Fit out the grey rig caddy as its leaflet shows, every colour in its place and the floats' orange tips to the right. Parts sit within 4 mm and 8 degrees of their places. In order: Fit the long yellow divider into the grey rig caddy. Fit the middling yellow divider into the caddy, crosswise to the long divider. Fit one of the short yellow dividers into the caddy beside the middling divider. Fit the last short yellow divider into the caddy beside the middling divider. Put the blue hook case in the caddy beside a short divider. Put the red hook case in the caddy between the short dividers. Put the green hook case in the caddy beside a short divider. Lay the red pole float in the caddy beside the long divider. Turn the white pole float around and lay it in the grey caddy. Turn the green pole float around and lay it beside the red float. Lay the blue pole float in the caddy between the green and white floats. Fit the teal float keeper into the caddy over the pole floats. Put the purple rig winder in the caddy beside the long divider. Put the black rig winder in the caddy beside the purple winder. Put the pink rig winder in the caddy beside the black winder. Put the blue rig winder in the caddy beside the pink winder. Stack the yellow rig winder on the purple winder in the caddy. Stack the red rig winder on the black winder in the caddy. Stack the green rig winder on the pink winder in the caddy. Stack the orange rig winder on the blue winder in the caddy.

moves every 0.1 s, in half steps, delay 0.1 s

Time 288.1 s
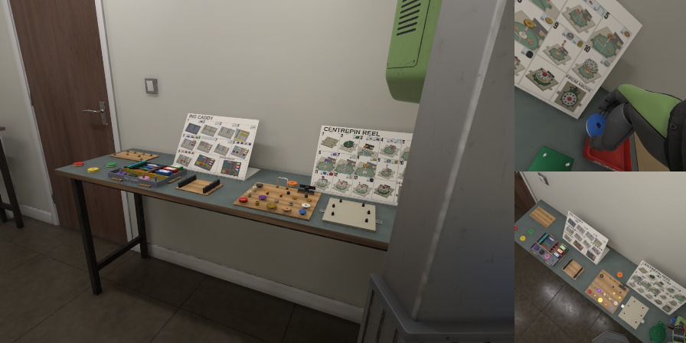C519 R663591474504600502544497590040t515518624i524573626m506573625r490542556e661546377

B500500508
B500500518
B500500529
R498500501 B500500538
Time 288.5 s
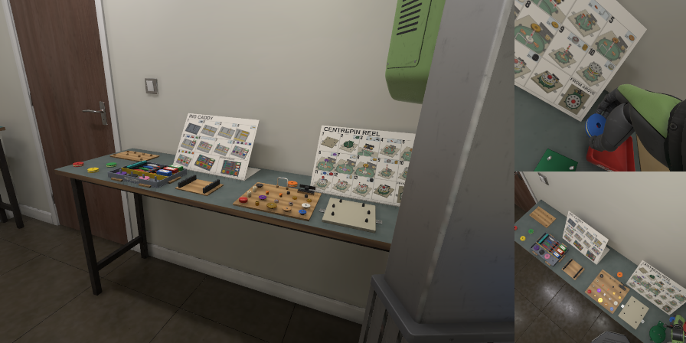C519 R659591476503600502541497591040t515518624i524573626m506573625r490542556e661546379

B500500547
B500500555
B500500562
R498500501 B500500568
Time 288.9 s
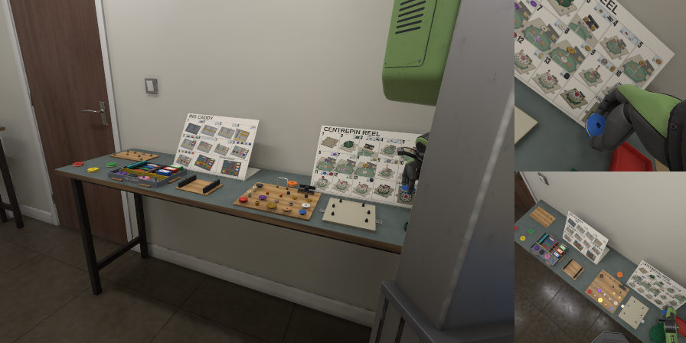C519 R642592485503600502528497596040t515518624i524573626m506573625r490542556e657546388

B500500574
B500500579
R498498499 B500500583
B500500586
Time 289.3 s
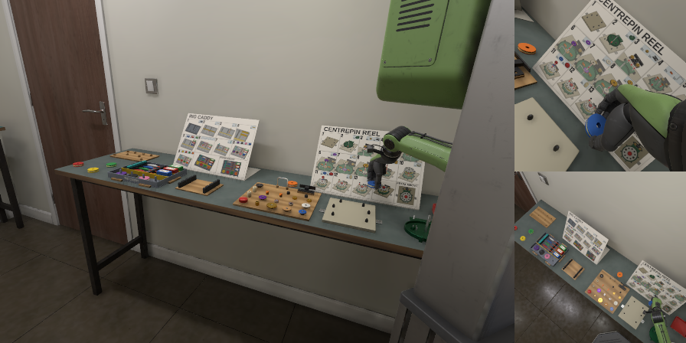C519 R613592495503600503507497600040t515518624i524573626m506573625r490542556e649546403

B499500587
R498500499500500500500 B499500587
B500500587
B500500585
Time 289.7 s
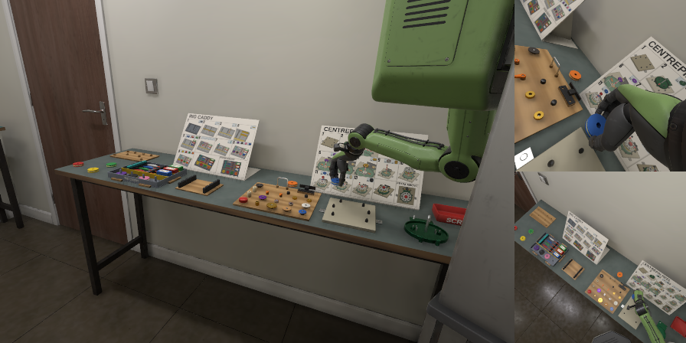C519 R579591497502600503483497598040t515518624i524573626m506573625r490542556e636546417

R500500500 B500500581
B500500577
B500500572
B500500566
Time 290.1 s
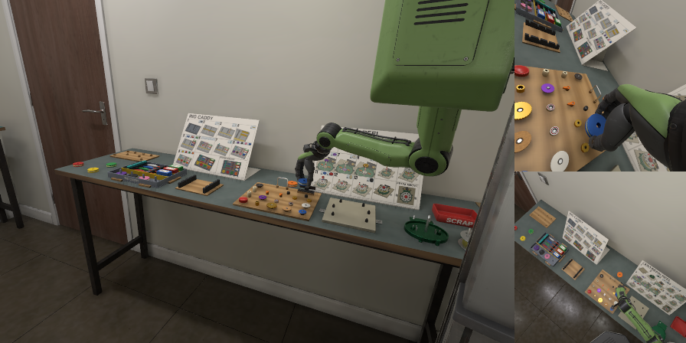C519 R547591492501600503461497592040t515518624i524573626m506573625r490542556e621546427

B500500559
B500500551
R502500501 B500500542
B500500533
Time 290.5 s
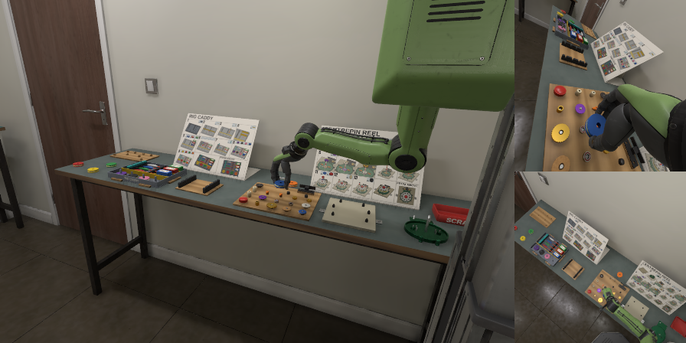C519 R526591485501600504447497584040t515518624i524573626m506573625r490542556e608546432

B500500523
B499500514
R502500501 B501500505
B506500501
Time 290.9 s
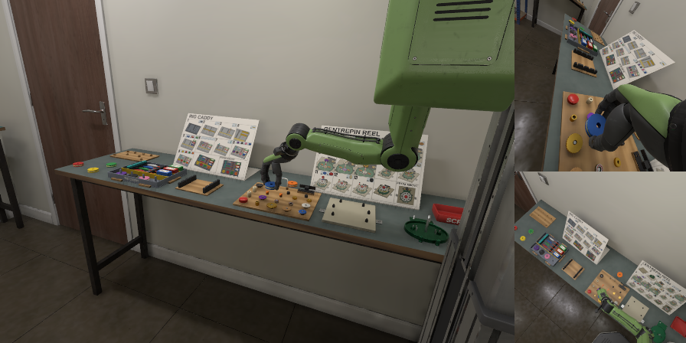C519 R519591481500600504442497581040t515518624i524573626m506573625r490542556e603546434

B515500500
Rt503518496i498491498r500501500 B524500501
B533500502
B541500503
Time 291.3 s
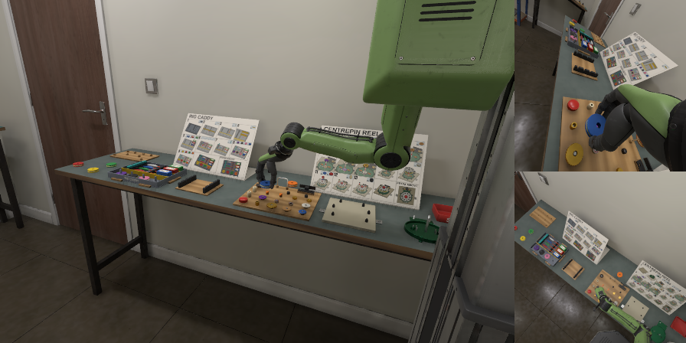C519 R513591483500600504441497581040t516518624i524573626m506573625r490543556e598546436

B548500504
Rt500518497i499490498 B555500505
B560501506
B566501507
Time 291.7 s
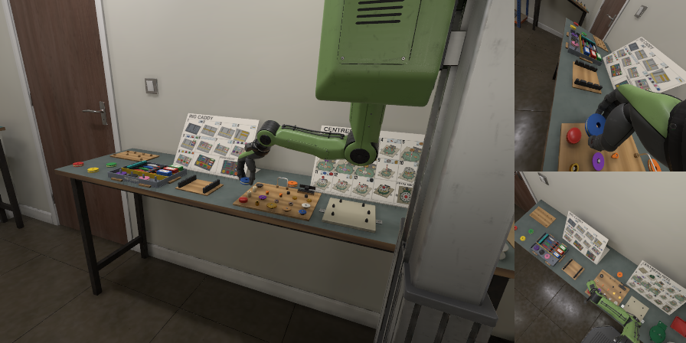C519 R493591491500600504440497580040t516518624i524573625m506573625r490543556e580546444

B570501506
B573500505
B574500506
B575501507
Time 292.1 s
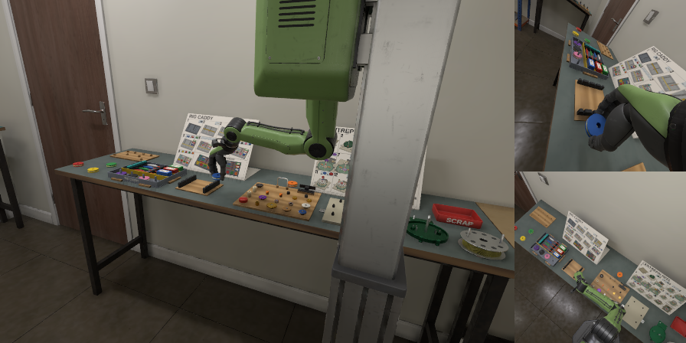C519 R464591502500600504439497579040t515518624i524573625m506573625r490543556e553546456

B575501508
B574501507
B571500505
B567500506
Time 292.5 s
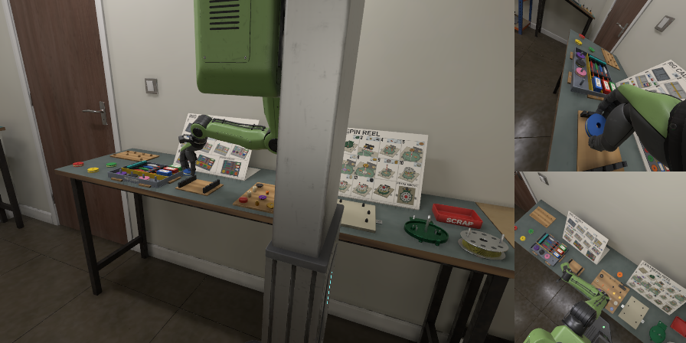C519 R433592512500600504437497578040t515518624i524573625m506573625r490543556e523546468

B562500506
B556501507
B549500505
B542500503
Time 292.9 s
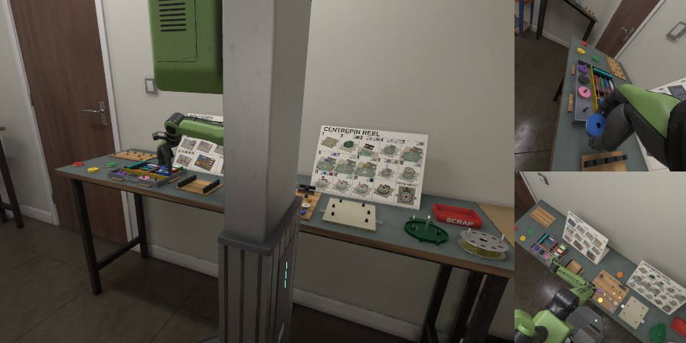C519 R407592519500600504436497576040t515518624i524573625m506573625r490543556e498546478

B535500502
B526500504
B517500502
B508500501
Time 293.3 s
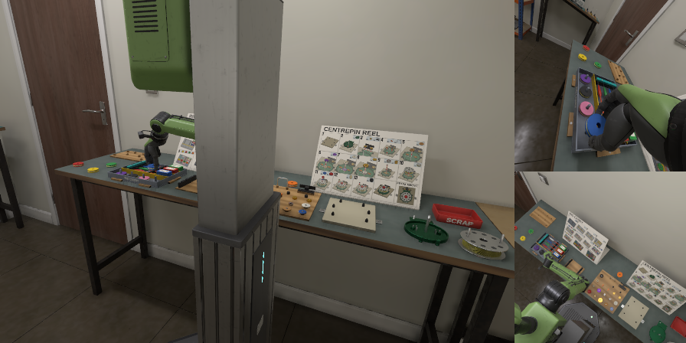C519 R394592524500600504435497576040t515518624i524573625m506573625r490543556e483546483

hold
hold
Rt500518496
hold
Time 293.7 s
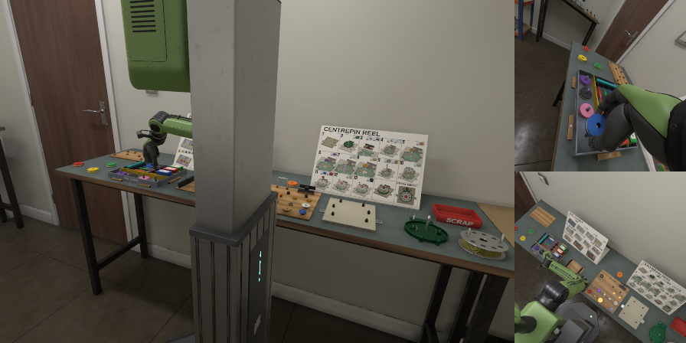C519 R394591524500600504435497576040t515518624i524573625m506573625r490543556e481546484

hold
R500500500
hold
hold
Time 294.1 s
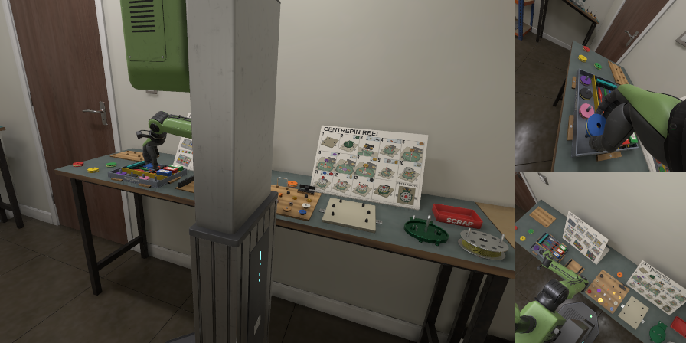C519 R393592524500600504435497576040t514518624i524573625m506573625r490543556e481546484

hold
R502518509
R503536518
R505540520500502500500
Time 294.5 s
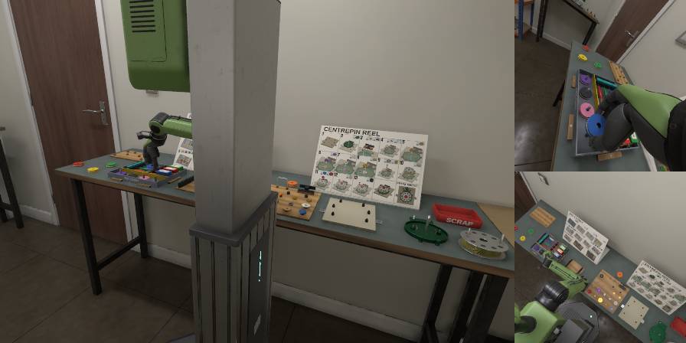C519 R394594525500600504435497576040t514518624i524573625m506573625r490543556e481546484

R501530517
R501524511
R500518506
R499514502500500500500
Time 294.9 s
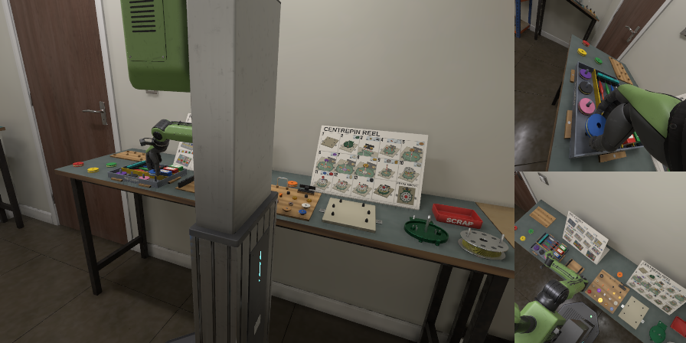C519 R394600528500600504436497577040t514518624i524573625m506573625r490543556e481546484

R500510500
R500510500
R500510500500500500500
R500508500
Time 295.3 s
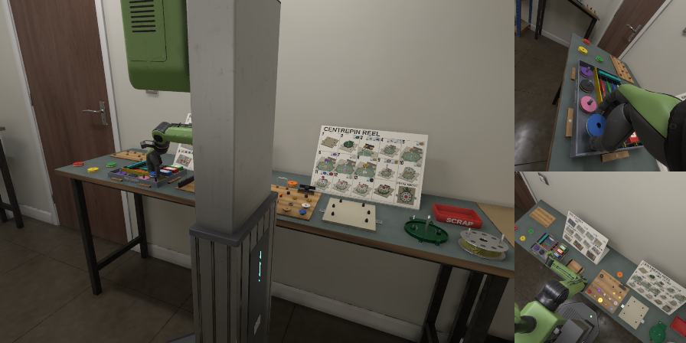C519 R394602528500600503436498576040t514518624i524573625m506573625r490543556e480546484

R501508498
R501506498500500500500
hold
hold
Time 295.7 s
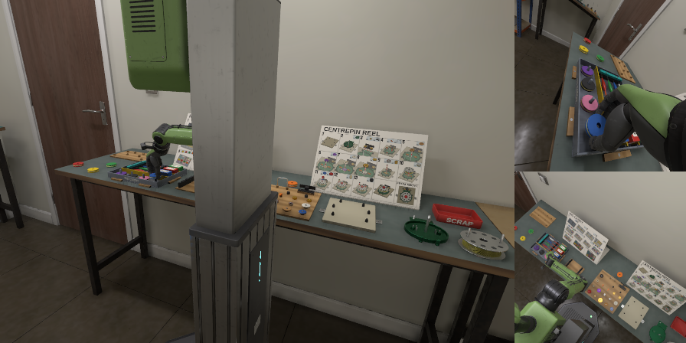C519 R394604528500600503435498576040t514518624i524573625m506573625r490543556e480546483

hold
R500512500500500500500
R500526500498500499500
R500530500
R500522500
hold
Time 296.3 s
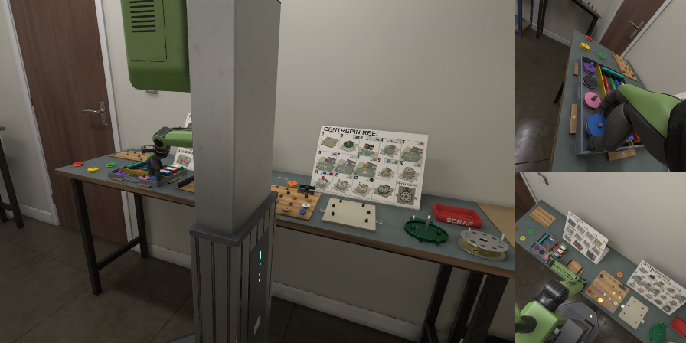C519 R394608528500600502435499576040t514518624i524573625m506574625r490543556e479547483

R500502500500500500500t502518497m500491497
hold
hold
R500500500t501509499i499495499m500495499
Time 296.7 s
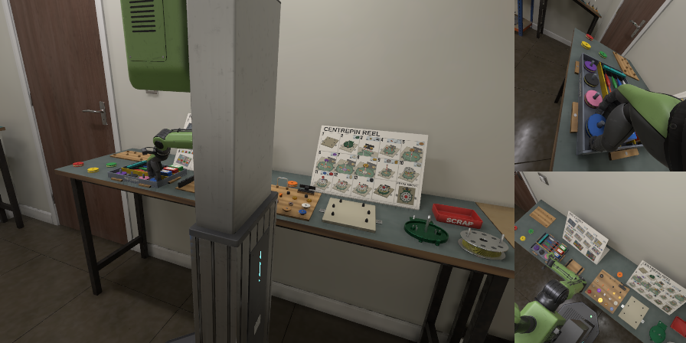C519 R394609528500600501435499576040t515518624i524573625m506573625r490543556e478547482

Rt499500500i500501500m500500501
Rt500499500i500502500m500502500
Rt500498500i500503500m500503500
Rt500497500i500503500m500503500
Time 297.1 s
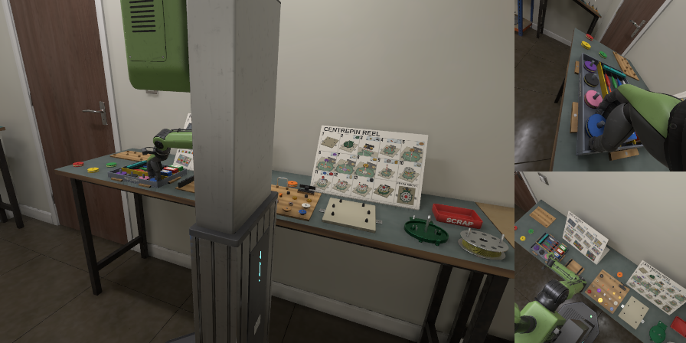C519 R394609528500600501435499576043t514516624i524574625m506575626r490543556e478547482

Rm500502500
Rt500497500
hold
R500492500t500497500
